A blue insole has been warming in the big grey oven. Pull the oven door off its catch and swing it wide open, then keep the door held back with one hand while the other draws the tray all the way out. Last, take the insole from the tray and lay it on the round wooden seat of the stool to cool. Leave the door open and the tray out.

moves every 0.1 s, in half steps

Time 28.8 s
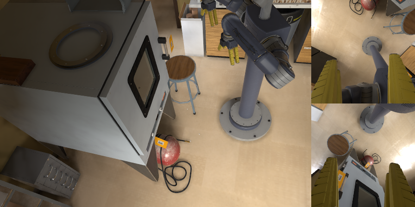C555 R541767587500600500536500407110e524735666 L556763496500600500464500593110e601735429

R500500500500500500497 L500500500500500500496
R496506505496506499500 L493504506501502503500
R492514514490514494492 L483510517502506507491
R486520525485520490500 L468518528503510510500
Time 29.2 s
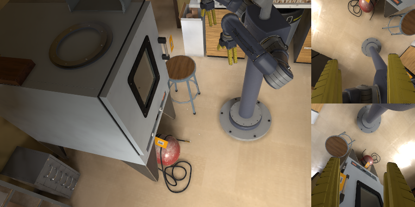C555 R540769589503600495529494404102e522739669 L554765498497600501467498594102e600736429

R484524530484526487497 L458524537503514514488
R481528531482528486500 L452526539504516517500
R481528531480530486497 L452526541504516517494
R481526531480530486500 L452526541504516517500
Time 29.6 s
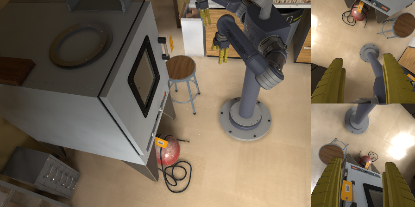C555 R536775595510597479506478403097e521753683 L543770507486599504479493598090e591738431

R483528532479528488497 L452526541503518519493
R481528531481528488500 L452526541503516519500
R481528531482528486497 L453526544504516517493
R482526529480528486500 L452528541506516517500
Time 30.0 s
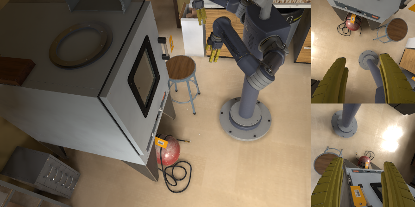C555 R532781602513592462483465408092e524768697 L533776516474596509493489599078e582741434

R481526531480530486494 L452528539505516519493
R481526531480530486500 L452526541503518519500
R481528531481528488496 L452526541504518517496
R481528531481528488500 L452528539506516517500
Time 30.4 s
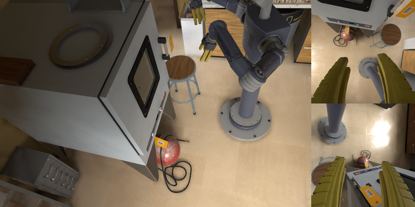C555 R528787609512583446459455421084e533781712 L522782525464592516507486599069e574746437

R481526531479528488497 L454528540505516519494
R481526531480530486500 L454528540505516519500
R481528533482530486496 L454528540504516517495
R481526531481528488500 L455528538504516517500
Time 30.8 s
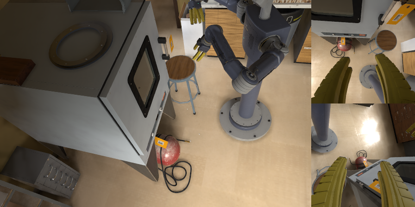C555 R524793616506573432439449439078e546791724 L512789534455586524521484597061e567752439

R481526533479528488494 L454528540505516519495
R479526532480530486500 L454530540505516519500
R479528531480530486496 L455530538504516517497
R481526531481528488500 L455530538504516517500
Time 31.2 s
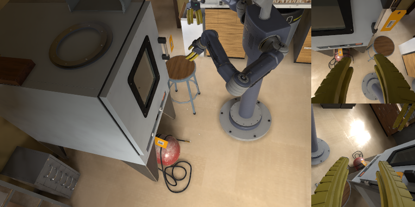C555 R520798622498563423424449460070e563796734 L503794542448579531533485593055e560760442

R481526533481528488497 L457530539506516517496
R481526533479530488500 L458530537506516517500
R481526533479530488496 L456530536506516517497
R481528533481530488500 L457532539505516519500
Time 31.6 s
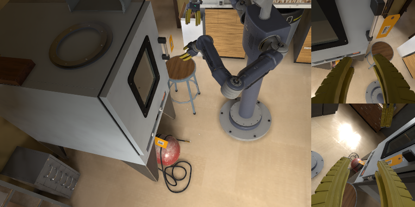C555 R516803629486552415413453486065e581793741 L494801551443571541546486588050e553769445

R481528531482530486496 L456532536505516519497
R481526533480528486500 L456532536506516517500
R480526535479528488494 L458532537506516517496
R478528534481530488500 L458532537504516517500
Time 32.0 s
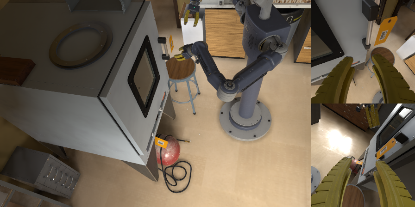C555 R511810637470540413408463515057e594788744 L483809560440561552560491580045e548780448

R481526531481530488496 L458530537504516517497
R481526533481530488500 L456532536506514517500
R480528535482530486496 L456532536506514517497
R481528533480530486500 L462528532504514517500
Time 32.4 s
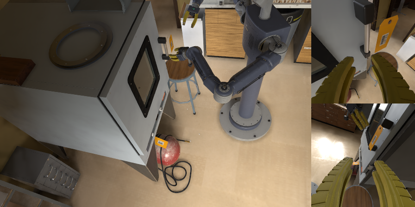C555 R506816645454531417411477540051e601785745 L474816568440551561570496572042e543791452

R481528533479530488496 L468524528505512515500
R481526533481528488500 L477518521505510510500
R481526533482528486497 L482512514503506508500
R482524529483526489500 L489508506
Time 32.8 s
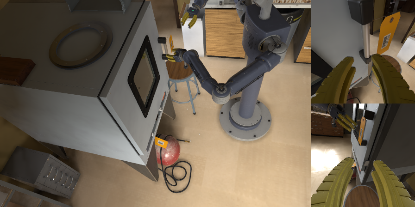C555 R502822652440524424421493560047e606788745 L469819573440545566574499567042e541797456

R486522525485524490500 L497502503501502503500
R488516519488518491500
R492512514493512495500
R494508509496508499500
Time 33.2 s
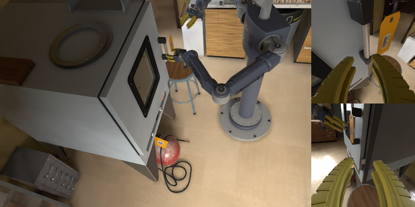C555 R500825656432522430428501570047e608792745 L469819573441545567575500567042e541798456

hold
hold
L497500503
L486500518
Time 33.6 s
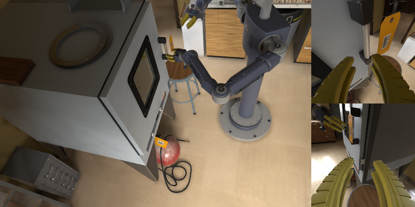C555 R499825656432521430429502570047e609793745 L468819573440545567575500567042e541798456

L475500535
L468498548
L466496549
L470498544
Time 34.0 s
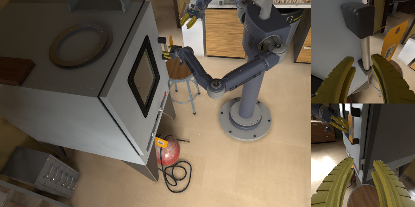C555 R499825656432521430429502570047e609793745 L461819583441545567575500566042e535797465

L477500536
L482500529
L485498526500498500460
L489500522500498500460
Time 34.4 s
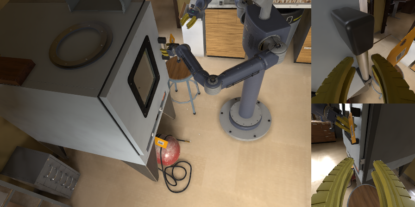C555 R499825656432521430429502570047e609793745 L457819590440545567574500567042e532797473

L492500516500500500460
L496502509
hold
L498500506498500499465
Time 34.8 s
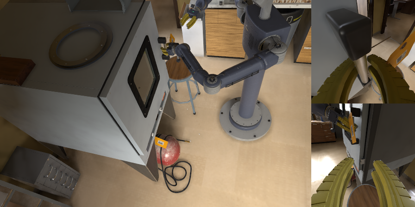C555 R500825656432521430429502570047e609793745 L457819591440545567575500567018e531797475

hold
L499500504
hold
hold
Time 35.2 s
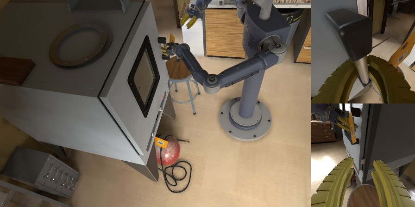C555 R499825656432521430429502570047e609793745 L456819592440544567575500566013e531797475

L500500500499498497500
hold
hold
L504500500501498498500
L509500499502500501500
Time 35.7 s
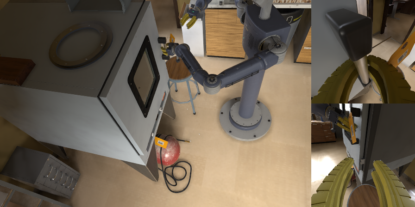C555 R499825656432521430429502570047e609793745 L457819592441544568575501566013e531798475

L517500496504502501500
L526500493506504502500
L540498490510508506500
R502498501 L557498486514512508507
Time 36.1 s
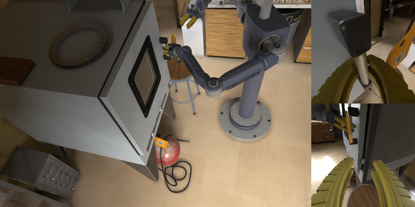C555 R499826656432521430429502570047e609793745 L461819590442537572578501563012e533802470

L576498476519516512500
L589498464524520516500
L595498454526522517500
L594498453526522515500
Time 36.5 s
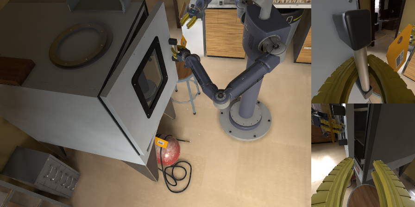C555 R499825656432521430429502570047e609793745 L479818583450519584586500551014e544816455

L561498470518516509500
hold
hold
L497500503500500500500
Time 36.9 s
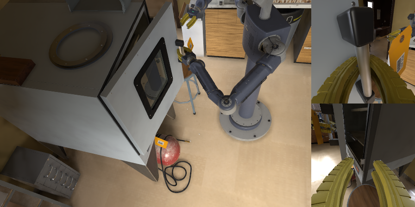C555 R500825656432521430429502570047e609793745 L486818579455510588589500546014e550820449

hold
hold
hold
hold
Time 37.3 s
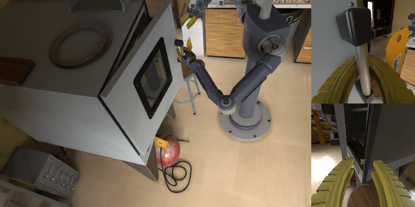C555 R500825656432521430429502570047e609793745 L486818579454510588589500546014e550820449

L505502498502502501500
L514502492504504501500
L537500478509508504500
L562498462516514508500
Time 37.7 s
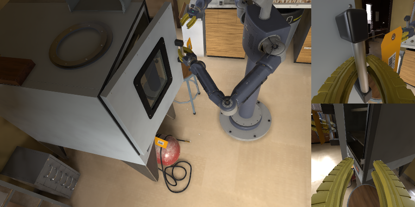C555 R499825656432521430429502570047e609793745 L490818577457507590590500543014e552821446

L586498445522518511500
L593498438524520509500
L593500433523522507500
L592498431521520506500
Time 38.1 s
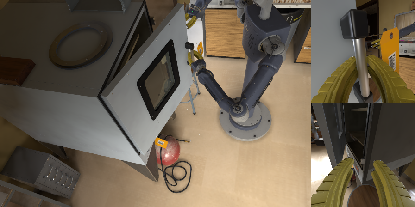C555 R499825656432521430429502570047e609793745 L509818564470489595595500530015e567818432

L589498427519520505500
L587498425517520505500
L583498421516518504500
L579498419516516504500
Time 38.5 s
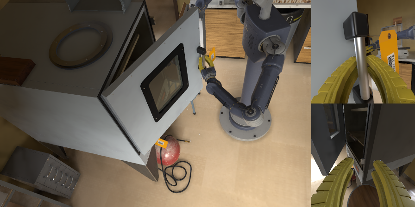C555 R499825656432521430429502570047e609793745 L527817548482476595598499518014e583812420

L578500417514516503500
L574500415510514502500
L571500412508514501500e587474465
L568500408508512501500e588474472
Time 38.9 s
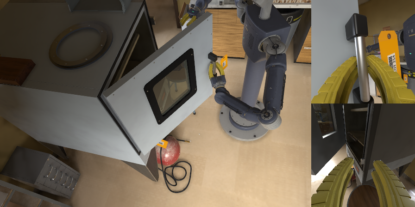C555 R500825656432521430429502570047e609793745 L544817529491468594600499509014e602808412

L562500406506512502500
L559500403504510501500
L556500402500510500500
L554500401
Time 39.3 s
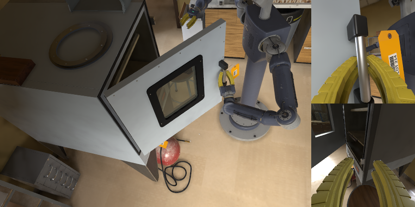C555 R500825656432521430429502570047e609793745 L557817508498466594600499502015e623803407

L548500399497506501500
L545500395496506500500
L541500394493506502500
L537500394491504501500
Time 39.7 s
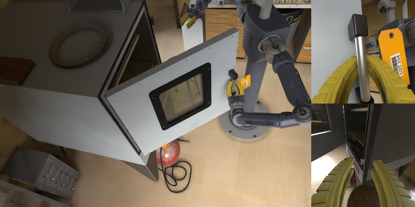C555 R500825656432521430429502570047e609793745 L567817485501469595600500499014e642799407

L531500394489502500500
L527502392487500499500
L524502389485500500500
L520500390485500500500
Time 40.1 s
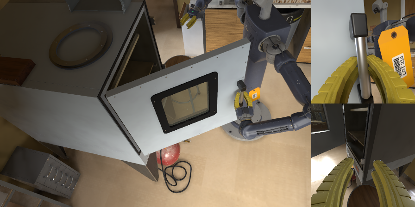C555 R500825656432521430429502570047e609793745 L574817462502479598600500498015e653796408

L515500396485498500500
L509500405483496500500e508504501
L504500418483496500500
L501500425486496499500
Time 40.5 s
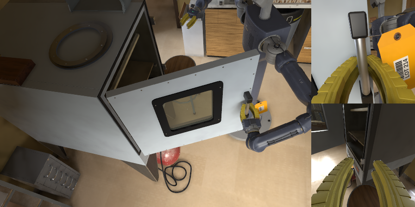C555 R500825656432521430429502570047e609793745 L577817443499490600600500501015e656796409

L499500435487498499500
L498500445487498499500
L495500457490496498500
L495498468492496499534
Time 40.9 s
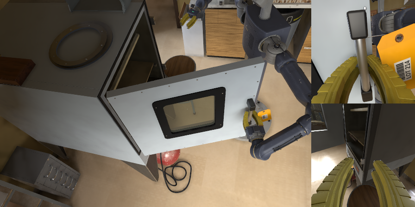C555 R500825656432521430429502570047e609793745 L578818430498500600600500502016e654796408

L494498478
L492496486496498500500
L494496493496498499500
hold
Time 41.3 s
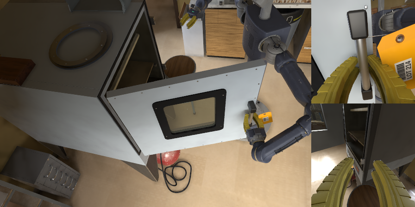C555 R500825656432521430429502570047e609793745 L578818426497502600600500503024e652796408

hold
hold
R500500500 L498500499
L498500499
